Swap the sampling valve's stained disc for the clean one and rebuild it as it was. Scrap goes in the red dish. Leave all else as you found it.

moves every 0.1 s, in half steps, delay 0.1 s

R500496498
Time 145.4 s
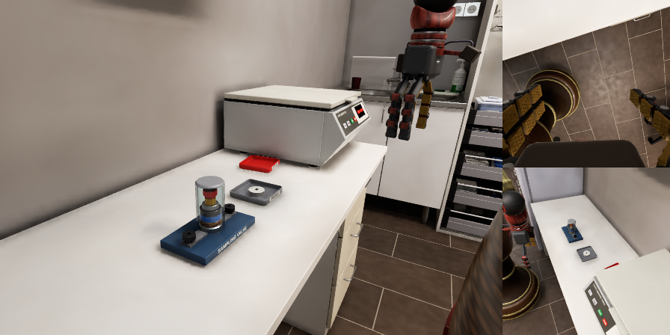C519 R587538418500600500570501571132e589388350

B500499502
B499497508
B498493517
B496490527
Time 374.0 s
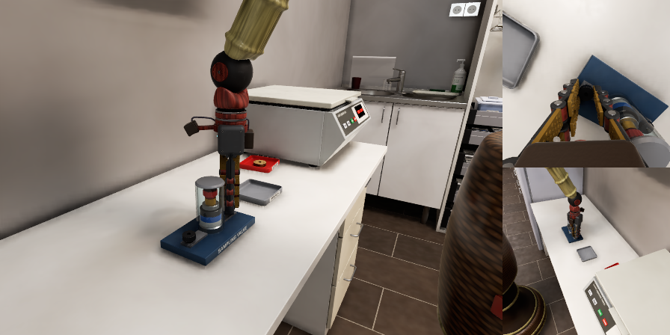C519 R490576408498600498498498400023e545421380

hold
hold
R500496502500500500500
hold
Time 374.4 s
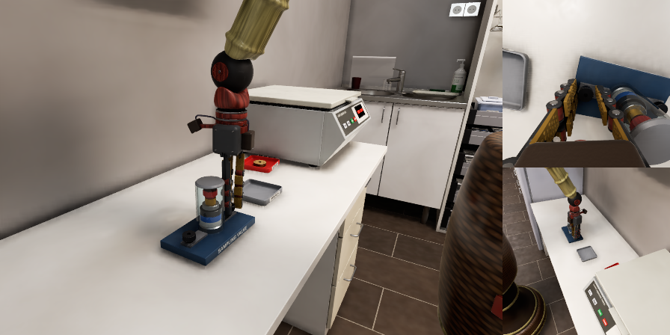C519 R490576407498600497476497403031e545421380

hold
hold
R504496498500450502500
R504496498500400502500
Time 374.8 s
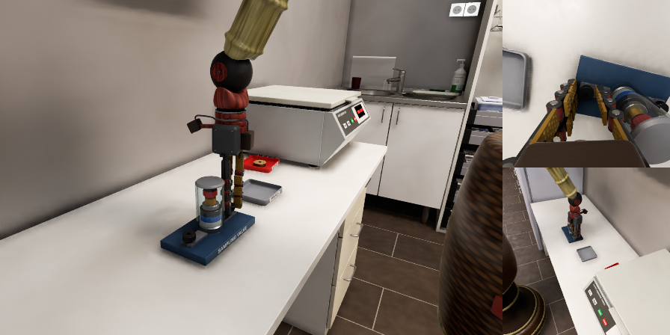C519 R490576408499600497478497402031e545421380

R502496500502378502500
R502496500502376502500
R504496498502376502500
R504496498500376504500
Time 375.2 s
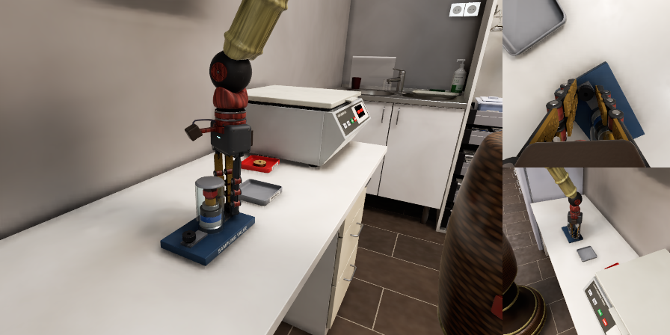C519 R490576408499600497561498421031e545422380

R502496500500376504500
R502496500502376502500
R502496500502376502500
R502496498502376502500
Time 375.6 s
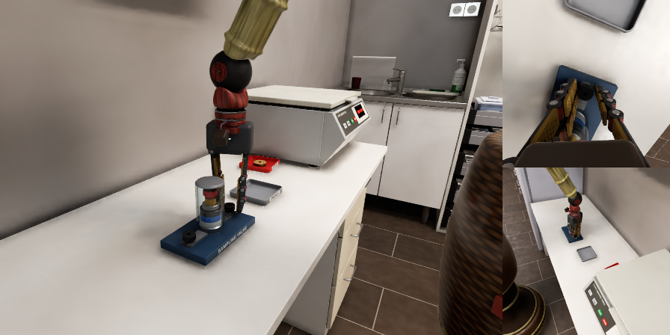C519 R490576407499600498600501498031e545422380

R502494500502378502500
R502494500502378502500
R502496500500376502500
R502496500500376502500
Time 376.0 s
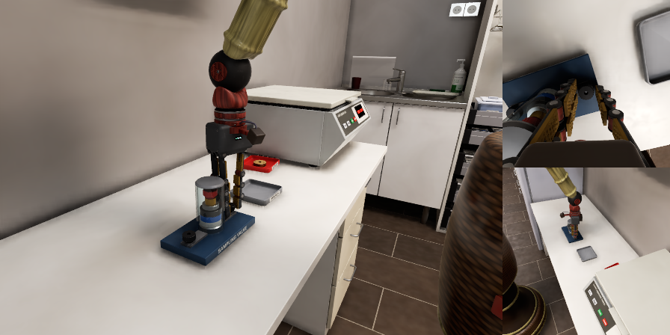C519 R490576407500600498565502576031e545421379

R502496500500376504500
R502496500502376504500
R504496498502376504500
R502496498502376502500
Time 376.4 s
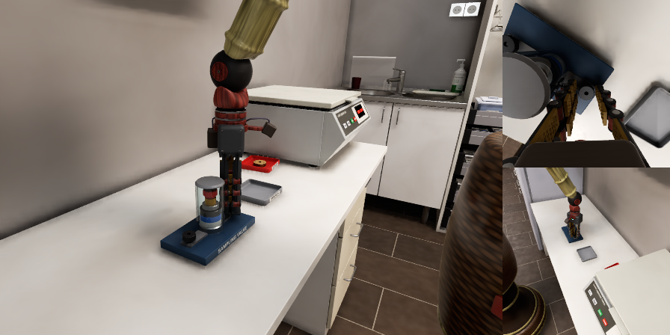C519 R490576408499600498480501598031e545421380

R502496500502376502500
R502496500502376502500
R504496500502378504500
R504496498502378504500
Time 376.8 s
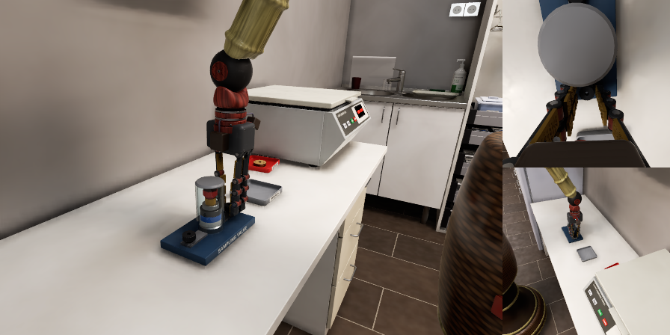C519 R490576408499600498411500546031e546421379

R504496498502376502500
R500496500502376502488
R500496500500376502500
R502496500500384502500
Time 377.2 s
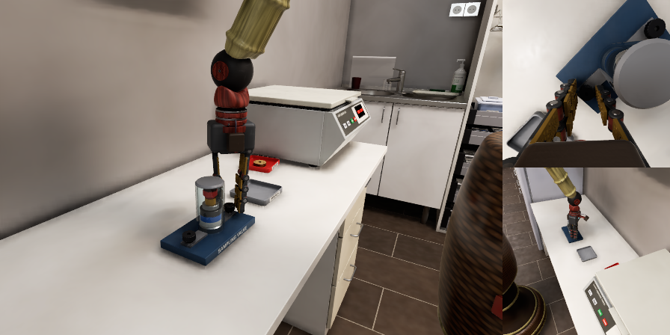C519 R490576408498600498408498460031e546421379

R504496498500426502500
R504496498500472502500
hold
R504496498500500500500
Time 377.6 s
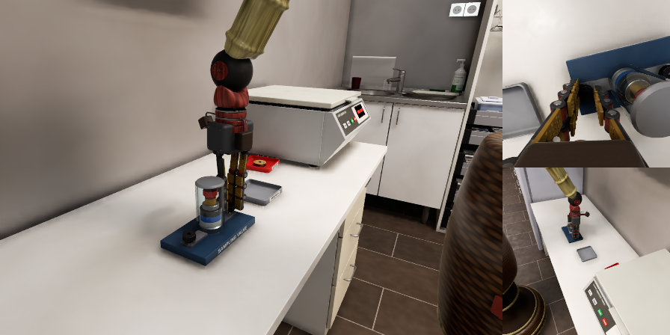C519 R490576408498600497434497425023e546422380

R504496498500500500494
hold
hold
R504496498500550498500
R504496498498600498500
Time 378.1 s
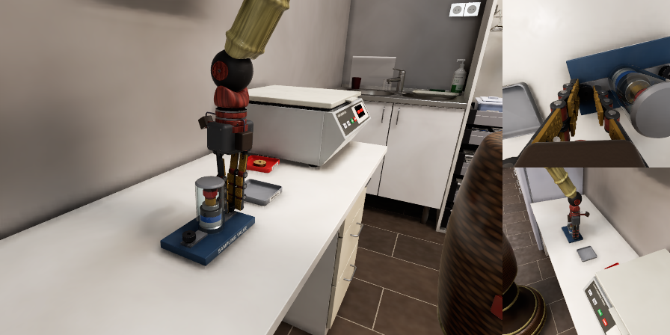C519 R490576408498600498433497426023e546422380

R504496498498624498500
R504496498498626498500
R504496498498626496500
R504496498498626496500
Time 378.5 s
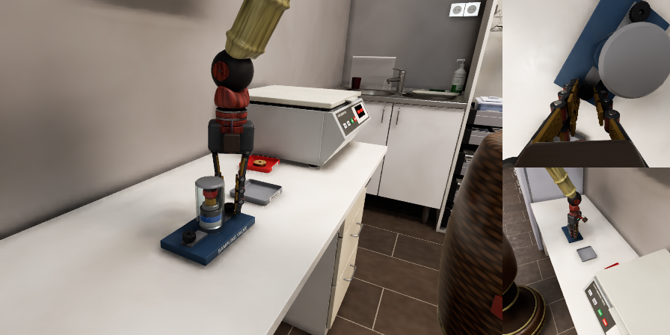C519 R490576408498600498400498504023e546421379

R504496498498626498500
R504496498498626498500
R504496498496626498500
R504496498496626496500
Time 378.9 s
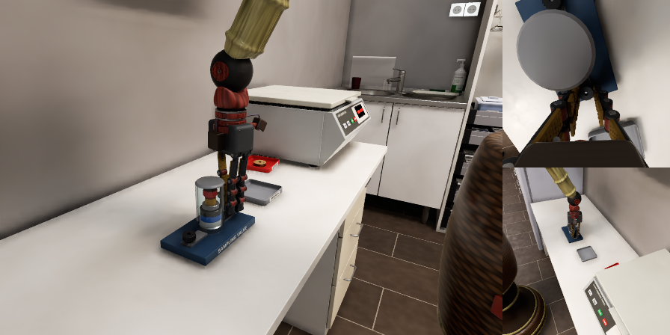C519 R490576408498600499440500580023e546421379

R504496498496626496500
R504496498498626496500
R504496498498626498500
R504496498498626498500
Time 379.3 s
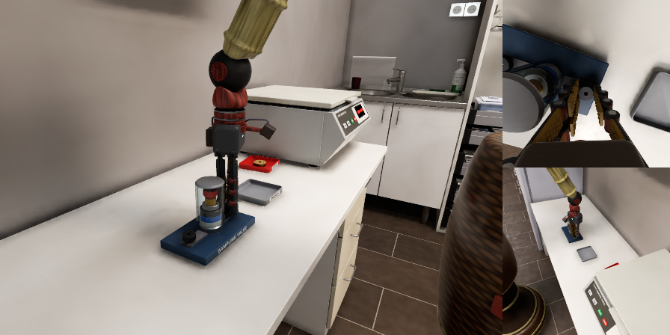C519 R490576408499600499525501597023e545421379

R504496498496626498500
R504496498496626498500
R504496498498626498500
R504496498498626498500
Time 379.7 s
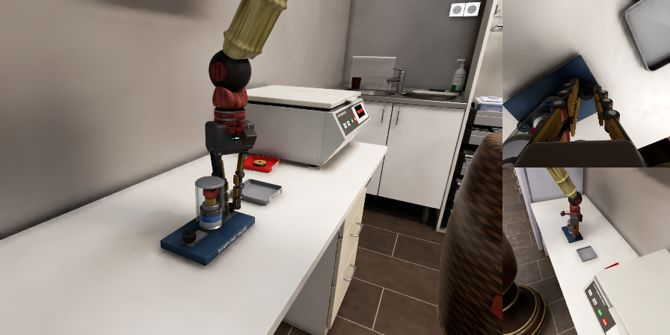C519 R490576408499600498591501541023e545421380

R504496498498626498500
R504496498498626498500
R504496498498626498500
R504496498498624498500
